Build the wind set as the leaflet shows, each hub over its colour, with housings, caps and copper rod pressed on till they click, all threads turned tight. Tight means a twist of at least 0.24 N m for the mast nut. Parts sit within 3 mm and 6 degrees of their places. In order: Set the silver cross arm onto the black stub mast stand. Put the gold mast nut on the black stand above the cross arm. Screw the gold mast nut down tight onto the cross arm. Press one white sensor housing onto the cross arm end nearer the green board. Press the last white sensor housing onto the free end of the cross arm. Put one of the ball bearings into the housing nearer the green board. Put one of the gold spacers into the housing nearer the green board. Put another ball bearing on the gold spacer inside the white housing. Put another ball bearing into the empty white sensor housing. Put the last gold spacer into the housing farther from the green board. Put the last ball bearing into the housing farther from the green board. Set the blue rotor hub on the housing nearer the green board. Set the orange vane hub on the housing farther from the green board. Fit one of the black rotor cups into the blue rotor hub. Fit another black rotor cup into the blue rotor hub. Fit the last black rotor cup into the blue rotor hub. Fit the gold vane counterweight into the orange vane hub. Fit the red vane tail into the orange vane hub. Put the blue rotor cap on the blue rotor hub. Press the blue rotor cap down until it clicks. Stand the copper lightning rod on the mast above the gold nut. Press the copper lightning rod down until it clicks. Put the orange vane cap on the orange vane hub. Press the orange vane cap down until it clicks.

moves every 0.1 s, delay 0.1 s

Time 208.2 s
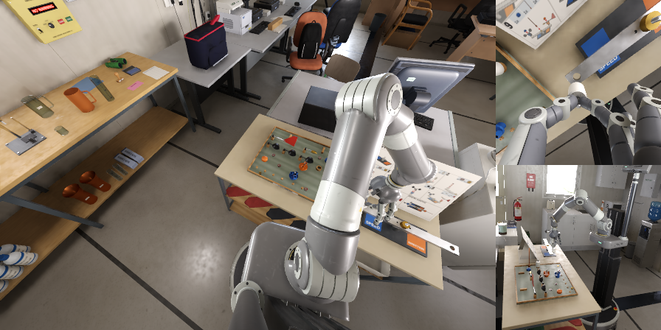C557 R643688322500600494533495406001t500486675i530595676m500511677r470595676e566557330

hold
R503499501
R507499502
R513499504499500501500
R516499506
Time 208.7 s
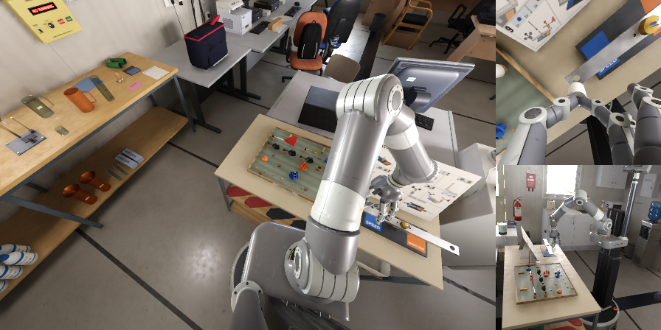C557 R645688323500600494533494406001t500486675i530595676m500511677r470595676e567557330

R512502505499499501500
R506504503
hold
R501500500
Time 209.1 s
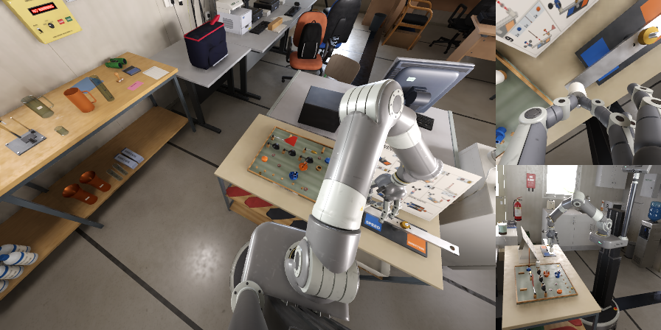C557 R649689325499600493534494406001t500486675i530595676m500511677r470595676e571561332

hold
hold
hold
R499500500
R500501500
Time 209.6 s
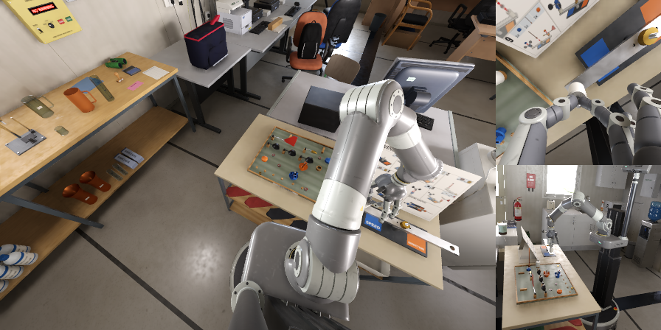C557 R650689325499600493534494406001t500486675i530595676m500511677r470595676e571561332

R500502500
R500503500
R500504499
R500505499
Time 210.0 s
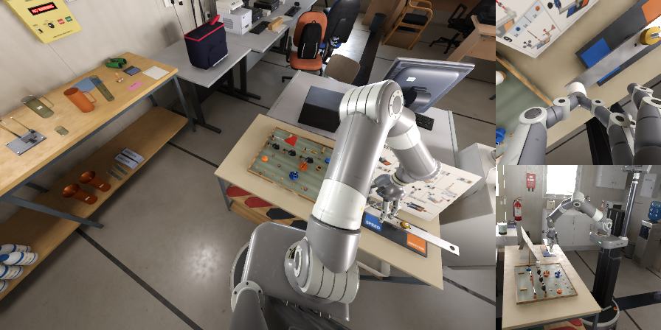C557 R650690325499600493534494406001t500486675i530595676m500511677r470595676e571562332

R500505500
R500505501
R500505500
hold
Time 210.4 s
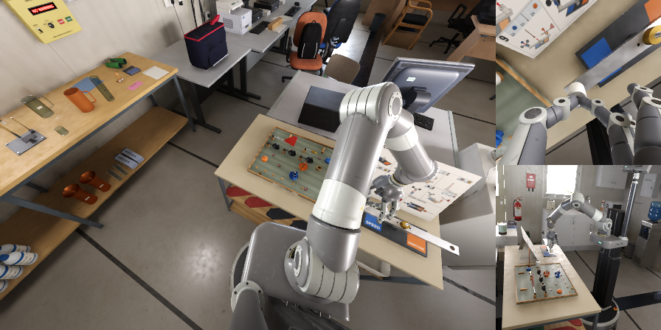C557 R650693325499600493534494406001t500486675i530595676m500511677r470595676e572563333

R500499500
hold
R499500500
R499500500
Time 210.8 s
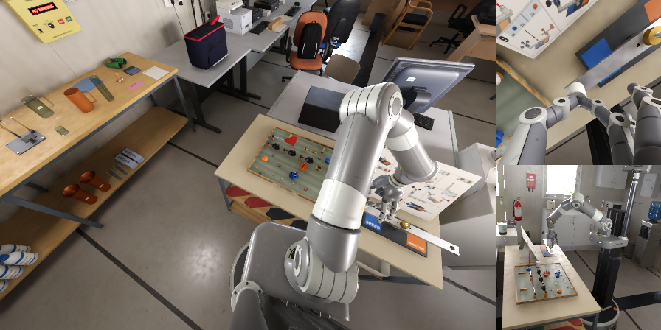C557 R650692325499600493534494406001t500486675i530595676m500510677r470595676e572563332

hold
hold
R500503500
R499507500
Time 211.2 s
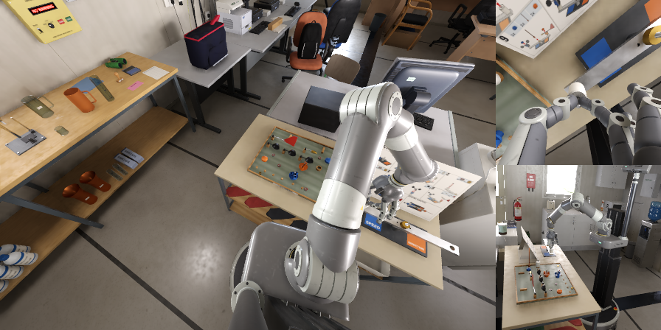C557 R650693325499600493534494406001t500486675i530595676m500510677r470595676e572563333

R499509499
R499512499
R499514499
R500515499
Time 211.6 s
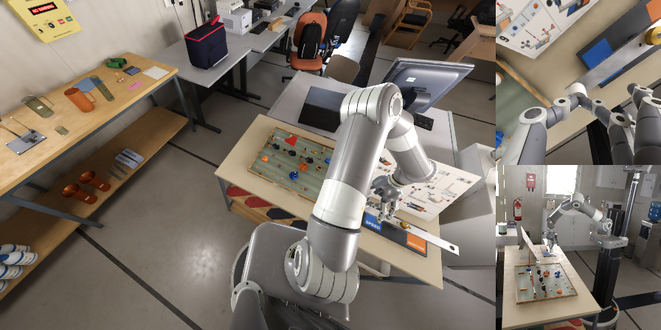C557 R650693325499600494534494406000t500488674i530595676m500511676r470595676e573563333

R500517498
R500518498
hold
R500516497
R500511497
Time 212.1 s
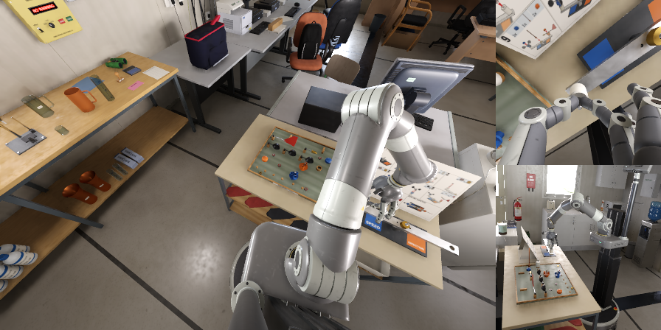C557 R651694326500600495534495406000t500489673i530595676m500512676r470595676e574563333

R500505497
R500501498
R500498498498501500500
R499497499
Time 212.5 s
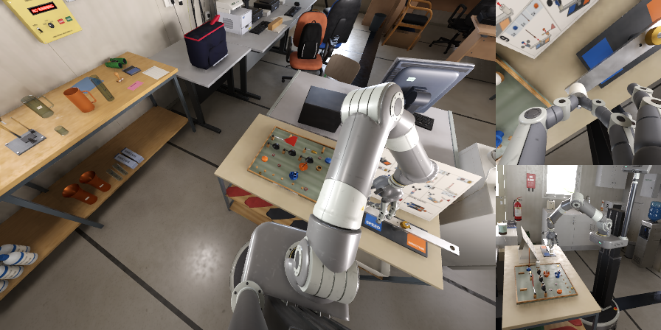C557 R650693325499600494534494406000t500488674i530595676m500511676r470595676e573563332

R499498499t500515494m500478490
hold
hold
R500499500
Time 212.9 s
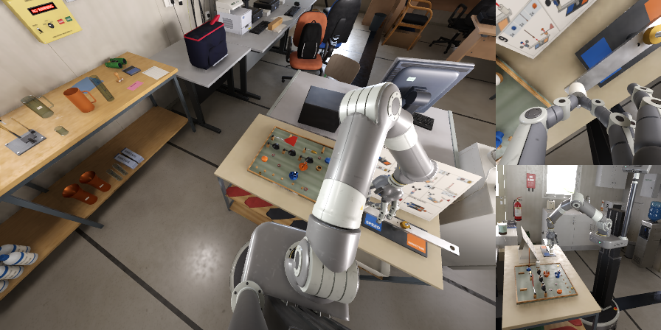C557 R649693325499600493534493406001t500487675i530595676m500511677r470595676e572563333

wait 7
Rt500514494
R500500500t500507497m500489495
Rt500499500m500500501
Rt500498500m500502500
Rt500497500m500502500
Rt500497500m500503499
Rt500492500i500510495m500508500r500510495
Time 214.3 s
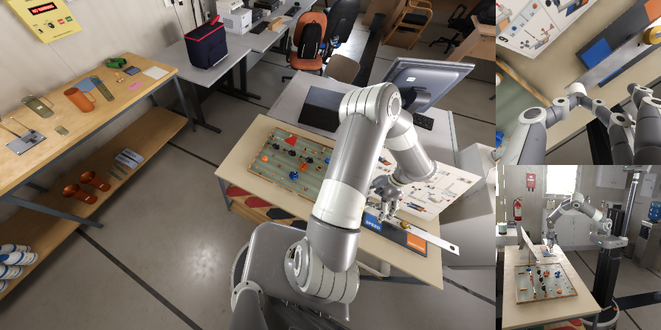C557 R650693325499600492534493406005t500485675i530595676m500514678r470595676e572563333

Ri500519489r500517491
Rt500494501i500520488r500517490
Ri500518488r500516489
Ri500513491r500514490
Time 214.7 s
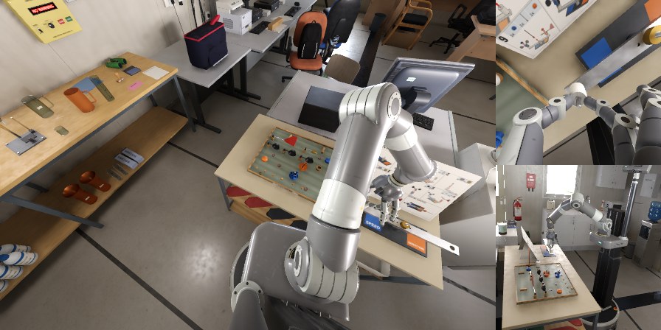C557 R650693325499600492534493406019t500478675i530611667m500521678r470609669e572563333

Rr500511492
Rt500499500i500504496
Rr500502498
Rr500501499
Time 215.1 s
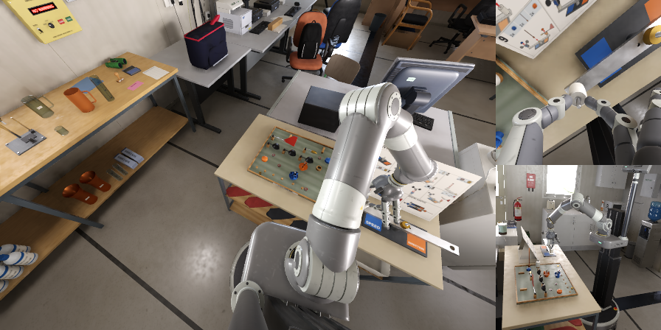C557 R650693325499600492534493406021t500477676i530623658m500521678r470624658e572563333

R500496499i500502499r500503497
R499491499
R498482501
R498473505
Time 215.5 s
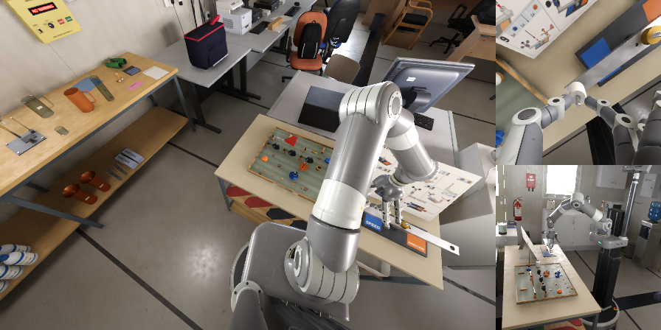C557 R649691325499600492534493406022t500476676i530625656m500521678r470622659e571562332

R495471516
R490473529500499500500
R487485539
R485500543
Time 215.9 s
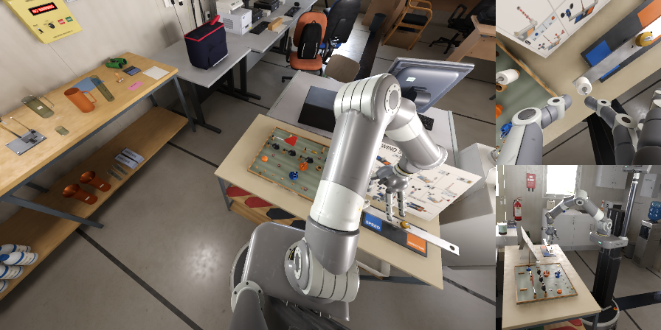C557 R647679332500600493534493406022t500476676i530625657m500522678r470622659e564557330

R485512544501500500500
R485516544501500499500
R485517544501499499500
R485517543
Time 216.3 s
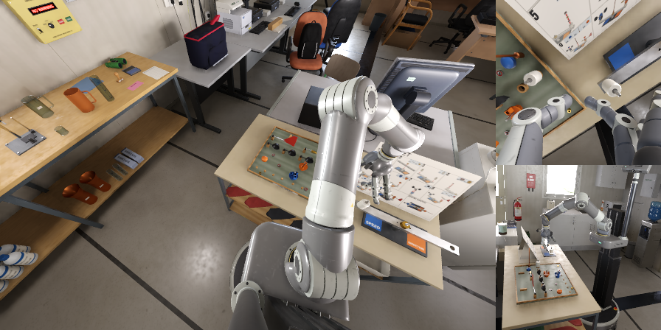C557 R640682351500600493534493406022t500476676i530625657m500521678r470622659e558562335

R485517543
R485517543502500499500
R486518538
R489520530
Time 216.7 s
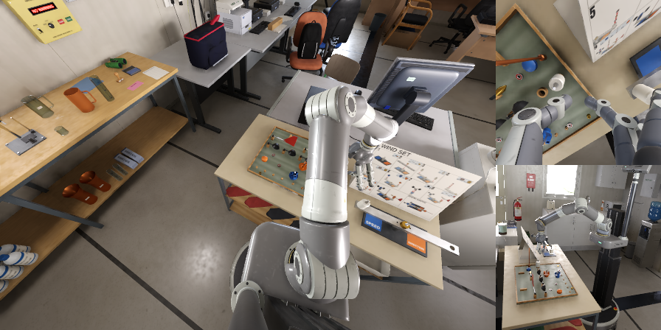C557 R634690370501600494535494406022t500476676i530625657m500521678r470622659e554572341

R493519520
R497514511
R498507505
R499502502
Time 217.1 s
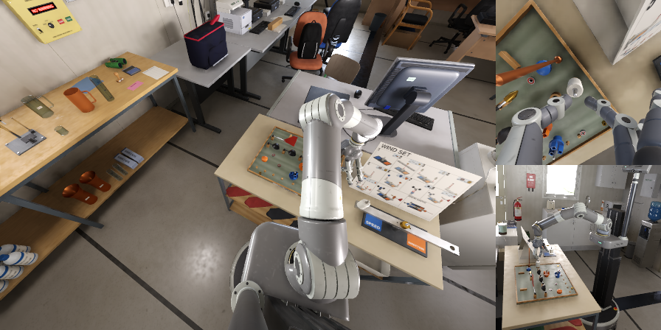C557 R630697380501600494535494406022t500476676i530625657m500521678r470622659e553579344

hold
hold
hold
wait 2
R500503500500499500500
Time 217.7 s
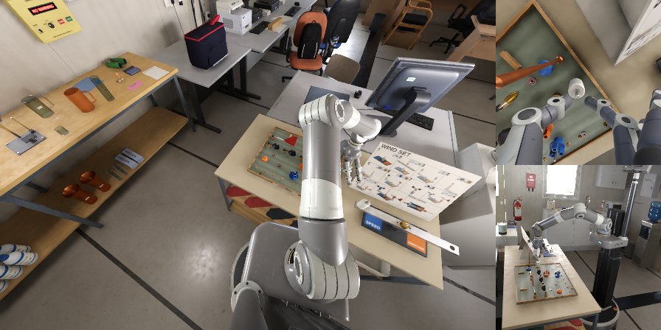C557 R630698381501600495535495406022t500476676i530625657m500521678r470622659e553580345

R500508500
R500513500
R501516500501499499500
R501514500
